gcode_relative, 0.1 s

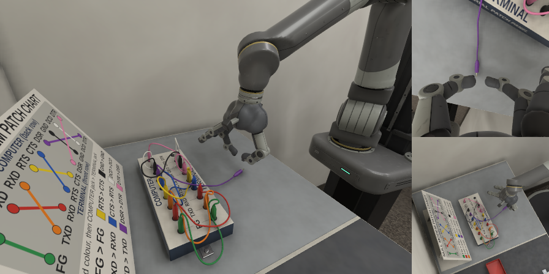R 519 20 884, 3 -7 -100, 50 -86 8, 17, tips 0 -21 158, 30 125 157, 0 19 160, -30 124 157. Base. Camera 766 480 1213, -26 -85 -46, -96 29 1

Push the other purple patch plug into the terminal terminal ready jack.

G91 G1 X2.4 Y3.0 Z-9.1 A0.0 B0.0 C0.0 S17.2
